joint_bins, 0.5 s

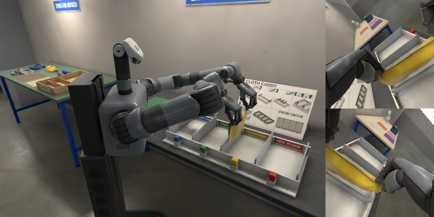R joints 109 33 -88 103 81 -99 128, 544 51 216, 0 -1 -100, 79 -61 0, 0, tips 14 53 117, 24 52 123, 6 62 123, -13 55 121. L joints 60 62 -38 95 82 -71 3, 665 202 218, 0 0 -100, -78 63 -1, 0, tips 16 -54 118, 24 -57 124, 6 -59 122, -13 -55 121. Torso joints 602. Base. Camera 235 -869 728, -3 90 -43, 100 1 -4

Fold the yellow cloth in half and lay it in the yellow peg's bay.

122 125 123 130 122 132 134 0 128 128 128 128 128 128 128 128 128 128 128 128 119 128 127 132 124 136 127 0 128 128 128 128 128 128 128 128 128 128 128 128 128 128 128 128
